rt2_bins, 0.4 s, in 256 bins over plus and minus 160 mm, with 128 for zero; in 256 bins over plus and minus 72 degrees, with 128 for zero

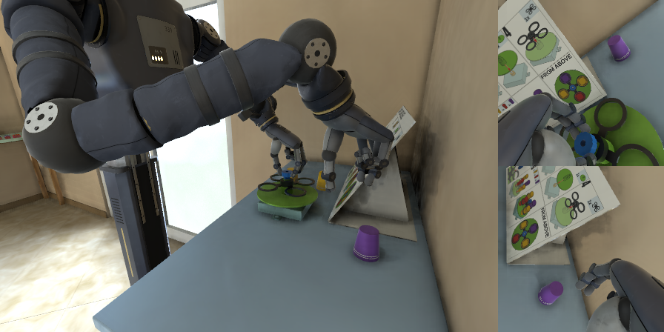R 601 -86 183, 0 1 -100, 64 77 1, 60, tips 15 10 124, 24 84 125, 6 84 125, -10 40 66, -21 39 59. L 420 115 111, 0 0 -100, -100 -7 0, 24, tips 15 -28 124, 24 -67 125, 6 -66 125, -9 -40 65, -22 -39 59. Base. Camera 634 -495 336, -46 83 -30, 88 47 -4

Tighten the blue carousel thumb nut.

0 128 128 128 128 128 128 96 128 128 128 128 128 128 128 128 128 128 128 128 128 128 128 128 128 128 128 128 79 235 129 126 127 127 131 127 128 130 128 127 128 126 129 128 127 128 128 128
